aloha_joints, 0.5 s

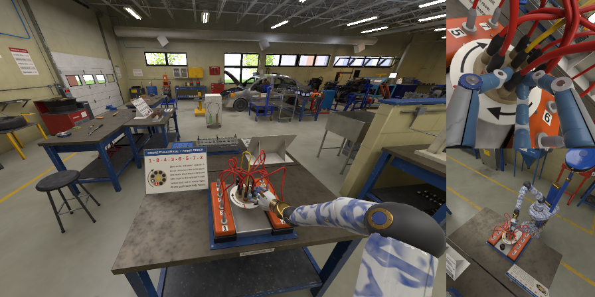R joints 30 42 39 115 129 33 -89, 654 165 173, 71 62 -32, 68 -73 7, 9, tips 0 -20 147, 6 6 143, -5 6 142. Torso joints 558. Base. Camera 26 173 752, 86 22 -46, 25 -97 0
[0.527, 0.730, 0.678, 2.004, 2.254, 0.576, -1.549, 0.06, 0.000, -0.020, 0.147, 0.006, 0.006, 0.143, -0.005, 0.006, 0.142, 0.558, 0.000, 0.000, 0.000]

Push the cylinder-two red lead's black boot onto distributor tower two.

[0.527, 0.715, 0.678, 2.010, 2.258, 0.564, -1.547, 0.11, 0.000, -0.025, 0.147, 0.010, 0.008, 0.143, -0.008, 0.008, 0.142, 0.558, 0.000, 0.000, 0.000]
